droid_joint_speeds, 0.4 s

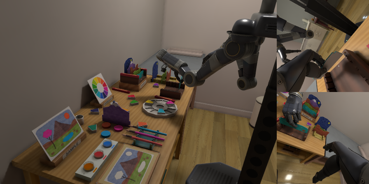R joints 97 8 -62 142 28 -110 -14, 317 -287 191, 0 0 -100, 100 0 0, 96, tips 15 -12 123, 21 106 124, 4 106 125, -13 107 122, -28 104 102. L joints -18 49 -5 50 51 -114 -138, 452 -74 107, 5 -45 -89, 97 24 -7, 0, tips 14 -40 124, 23 -54 125, 6 -53 126, -10 -43 56, -22 -42 51. Torso joints 619. Base. Camera -83 1232 621, 51 -76 -41, -82 -58 4

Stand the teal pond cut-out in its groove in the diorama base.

[0.00, 0.00, 0.00, 0.00, 0.00, 0.00, 0.00, 0.00, 0.000, 0.000, 0.000, 0.000, 0.000, 0.000, 0.000, 0.000, 0.000, 0.000, 0.000, 0.000, 0.000, 0.000, 0.000, 0.00, 0.09, -0.06, -0.24, -0.03, 0.02, -0.22, 1.00, 0.000, 0.000, 0.000, 0.000, 0.000, 0.000, 0.000, 0.000, 0.000, 0.000, 0.000, 0.000, 0.000, 0.000, 0.000, 0.000, 0.000, 0.000, 0.000]
